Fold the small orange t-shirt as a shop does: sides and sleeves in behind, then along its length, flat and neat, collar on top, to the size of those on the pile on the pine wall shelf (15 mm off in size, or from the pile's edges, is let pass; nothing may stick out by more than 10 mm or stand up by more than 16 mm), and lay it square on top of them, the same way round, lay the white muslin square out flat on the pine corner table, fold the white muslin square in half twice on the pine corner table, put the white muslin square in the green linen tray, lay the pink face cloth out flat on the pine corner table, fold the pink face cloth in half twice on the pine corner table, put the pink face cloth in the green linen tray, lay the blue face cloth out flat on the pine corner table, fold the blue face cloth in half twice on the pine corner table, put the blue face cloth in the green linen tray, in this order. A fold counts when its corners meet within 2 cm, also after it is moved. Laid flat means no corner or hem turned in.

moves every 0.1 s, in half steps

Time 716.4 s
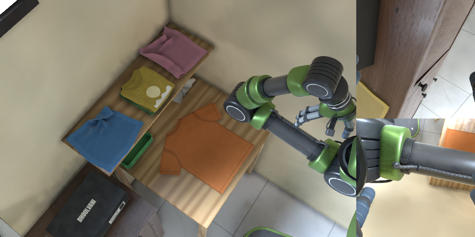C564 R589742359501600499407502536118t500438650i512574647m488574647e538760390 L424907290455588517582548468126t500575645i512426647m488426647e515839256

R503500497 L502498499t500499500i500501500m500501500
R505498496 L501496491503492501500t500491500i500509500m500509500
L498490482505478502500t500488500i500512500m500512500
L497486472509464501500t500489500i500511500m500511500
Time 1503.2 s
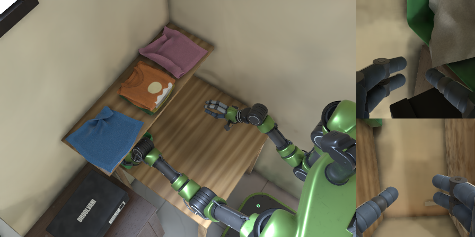C564 R515877447406504535497400502041t500470645i512528646m488528647e625899380 L403905399414547520541587471022t500520645i512481646m488481647e508872336

L516482478508506504500
L525478479510510505500
L532474483510514505500
L539474491511520502500
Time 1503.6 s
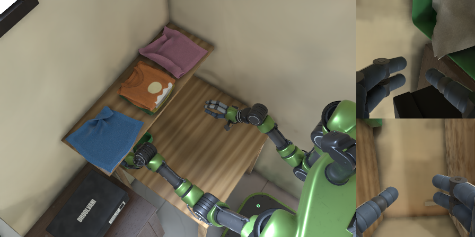C564 R515877447406504535497400502041t500470645i512528646m488528647e625899380 L407902396414544527537589473022t500520645i512481646m488481647e512878331

L546474497510524499500
L550474504509530497500
L554474509509532495500
L554474511509534495500
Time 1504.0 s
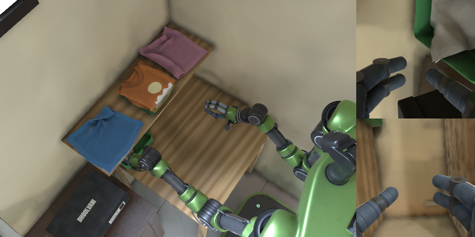C564 R515877447406504535497400502041t500470645i512528646m488528647e625899380 L415898397420544542535590472022t500520645i512481646m488481647e516882327

L555474513510536492500
L555474513510536492500
L553476514508534493500
L539482510507526496500
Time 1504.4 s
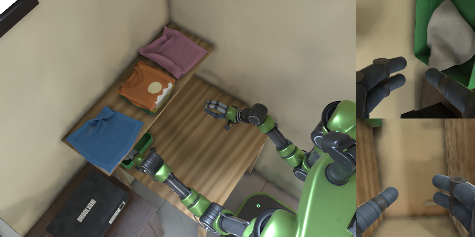C564 R515877447406504535497400502041t500470645i512528646m488528647e625899380 L423894400432544558533590470022t500520645i512481646m488481647e519885323

L523488505
L511494501
hold
hold
hold
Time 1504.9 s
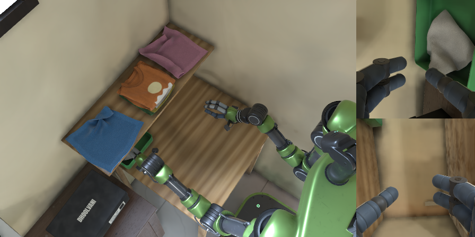C564 R515877447406504535497400502041t500470645i512528646m488528647e625899380 L425893400435544562532590470022t500520645i512481646m488481647e519886322

L498502507508492493500t500496500i500504500m500505500
L493506515518486483500
L490510520526480476500i500504500m500505500
L488512521529478473500t500496500i500505500m500505500
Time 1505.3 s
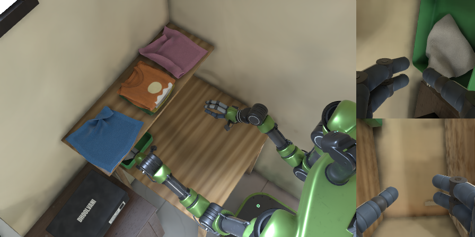C564 R515877447406504535497400502041t500470645i512528646m488528647e625899380 L424894403434544561541589481014t500517645i512485646m488486647e518885323

L490512520530476471500t500496500m500505500
L490512520530476469500i500505500
L491514518528476469500i500501500m500501500
L493514517528478469500t500495498i500504498m500505498
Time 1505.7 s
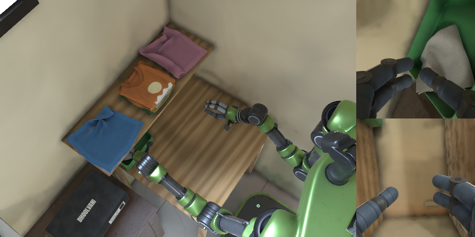C564 R515877447406504535497400502041t500470645i512528646m488528647e625899380 L422897406433545559556583501007t500513645i512489646m488489647e516883324

L494514515525478468500t500498500i500501500m500501500
L494512515525476468500t500496499i500504499m500504499
L494512513524476466500t500492496i500507497m500507497
L496514512524476466500t500500501i500500501m500499501
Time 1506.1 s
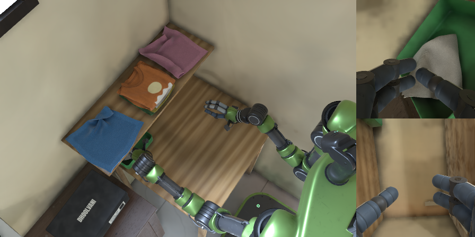C564 R515877447406504535497400502041t500470645i512528646m488528647e625899380 L421899408434549557569570519000t500507643i512494644m488495645e514882324

L498514511524476464500m500497501
L500514513522478465500
L500512513521478463500
L502512512519478464500
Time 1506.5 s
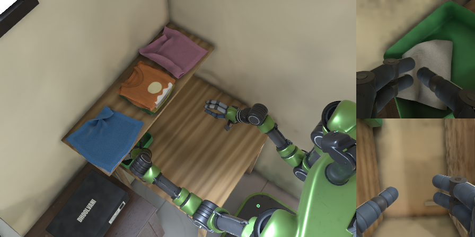C564 R515877447406504535497400502041t500470645i512528646m488528647e625899380 L420902410437555555577553536002t500510645i512491647m488491647e512881325

L501514510519478464500t500501500
L503514509519478464500
L503512509519478462500
L505510509519478462500
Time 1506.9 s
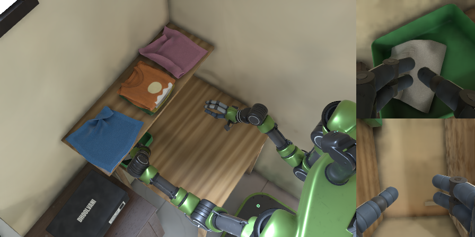C564 R515877447406504535497400502041t500470645i512528646m488528647e625899380 L421904412442562554580532550003t500511645i512491647m488490647e510879325

L507510508518478460500
L507510508518478460500
L507510508516480461500
L509508508515482463500
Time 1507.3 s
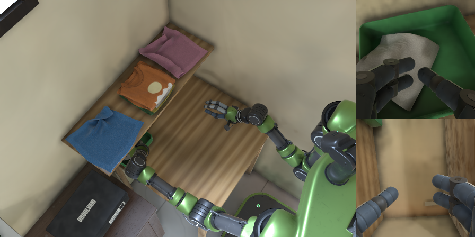C564 R515877447406504535497400502041t500470645i512528646m488528647e625899380 L422906414450568553578510561003t500511645i512491647m488490647e508878326

L506504506512486473500
hold
hold
hold
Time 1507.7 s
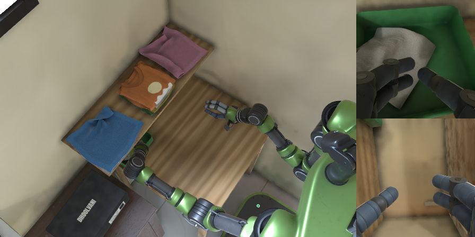C564 R515877447406504535497400502041t500470645i512528646m488528647e625899380 L422907414454571554576500565003t500511645i512491647m488490647e507877326

hold
L500504500495500498500
L497512499490502497500
L494516500485502494500
L492520501484502495500
